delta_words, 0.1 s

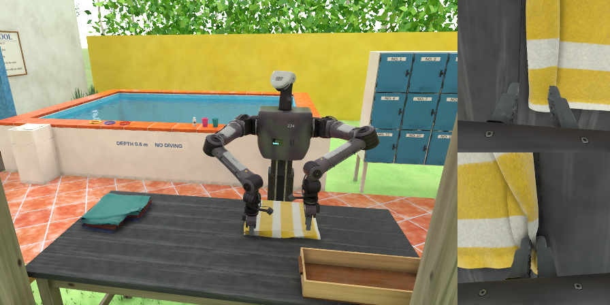R 108 875 1290, 2 99 15, -15 15 -98, 7. L 375 821 1264, 0 100 0, 16 0 99, 37. Base. Camera 898, 0 34 94, 100 1 0

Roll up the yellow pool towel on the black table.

R up 5 away 1 tipnear 5 tipleft 1 close 3 L right 0 B500500500
